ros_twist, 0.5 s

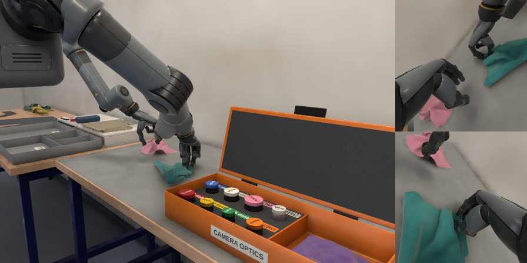R 606 -12 16, -1 0 -100, 89 45 -1, 14, tips 17 31 123, 25 61 124, 6 61 125, -13 40 66. L 552 152 88, 5 -3 -100, -89 45 -6, 37, tips 17 -20 123, 26 -73 124, 6 -74 125, -13 -40 67. Camera -159 -885 397, 67 71 -21, 73 -68 0

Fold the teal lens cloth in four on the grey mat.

right_twist: {linear: {x: -0.011, y: -0.004, z: 0.000}, angular: {x: 0.00, y: 0.00, z: 0.00}}
right_gripper: {position: 0.000}
right_thumb: {thumb_x: -0.001, thumb_y: 0.011, thumb_z: 0.000}
right_index: {index_x: -0.001, index_y: -0.011, index_z: 0.000}
right_middle: {middle_x: 0.000, middle_y: -0.017, middle_z: -0.001}
right_ring: {ring_x: 0.000, ring_y: 0.000, ring_z: 0.000}
left_twist: {linear: {x: 0.000, y: 0.000, z: 0.000}, angular: {x: 0.00, y: 0.00, z: 0.00}}
left_gripper: {position: 0.037}
left_thumb: {thumb_x: 0.000, thumb_y: 0.000, thumb_z: 0.000}
left_index: {index_x: 0.000, index_y: 0.000, index_z: 0.000}
left_middle: {middle_x: 0.000, middle_y: 0.000, middle_z: 0.000}
left_ring: {ring_x: 0.000, ring_y: 0.000, ring_z: 0.000}
